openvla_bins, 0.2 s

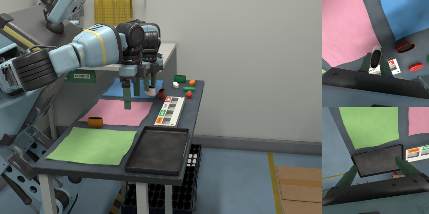R -92 -27 1270, 2 93 38, 18 -37 91, 110. L -47 -84 1684, 1 92 38, 75 -26 61, 25. Base. Camera 642, -2 -93 -38

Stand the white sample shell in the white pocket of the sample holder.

128 128 128 128 128 128 255 139 130 120 129 152 138 53 128 128 128
